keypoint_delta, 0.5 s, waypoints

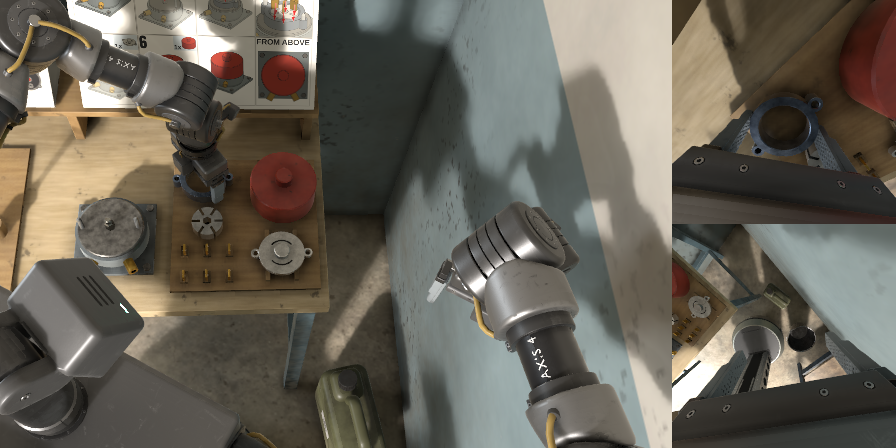R 277 869 292, 0 100 0, 89 0 -45, 110. L -127 1186 646, 0 100 0, 63 0 -78, 84. Camera 1210, 9 90 43, 99 -10 0

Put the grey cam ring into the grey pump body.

R500500499 L435420449493500506509500493
